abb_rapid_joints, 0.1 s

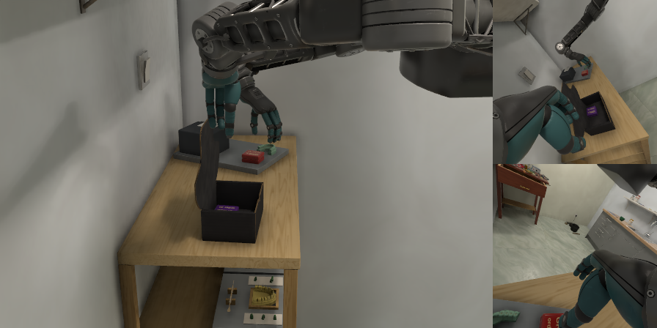R joints 8 66 -20 95 96 -103 -113, 342 -429 976, -7 -5 -100, -63 78 0, 76, tips 15 1 125, 21 92 126, 4 93 125, -13 92 122. L joints 103 51 -108 111 118 -48 -37, 461 94 1158, -1 -1 -100, -7 100 -1, 34, tips 15 -22 125, 21 -72 125, 4 -71 125, -13 -72 122. Torso joints 495. Base. Camera 482 1137 1473, -5 -93 -35, -100 6 -1
T_ROB_R: MoveAbsJ [7.9,65.6,-19.5,94.9,96.3,-102.5,-113.3], vmax, fine, tool0;
T_ROB_R: g_MoveTo 75.9;
T_ROB_R: Set_thumb [14.5,1.5,124.6];
T_ROB_R: Set_index [20.6,92.2,125.6];
T_ROB_R: Set_middle [3.7,92.5,125.1];
T_ROB_R: Set_ring [-12.9,92.5,121.9];
T_ROB_L: MoveAbsJ [102.9,50.8,-107.6,111.0,117.6,-48.5,-37.4], vmax, fine, tool0;
T_ROB_L: g_MoveTo 34.5;
T_ROB_L: Set_thumb [14.8,-22.1,124.5];
T_ROB_L: Set_index [20.7,-71.8,125.5];
T_ROB_L: Set_middle [4.2,-71.4,125.2];
T_ROB_L: Set_ring [-12.7,-72.0,121.5];
Set_torso [494.5];
Set_base [0.0,0.0,0.0];

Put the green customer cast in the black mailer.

T_ROB_R: MoveAbsJ [9.7,66.2,-21.4,86.7,92.7,-105.6,-124.7], vmax, fine, tool0;
T_ROB_R: g_MoveTo 75.5;
T_ROB_R: Set_thumb [14.6,1.5,124.7];
T_ROB_R: Set_index [20.6,92.3,125.6];
T_ROB_R: Set_middle [3.7,92.7,125.1];
T_ROB_R: Set_ring [-12.9,92.6,121.9];
T_ROB_L: Set_thumb [14.9,-22.1,124.5];
T_ROB_L: Set_index [20.7,-71.9,125.5];
Set_base [0.1,0.2,0.0];
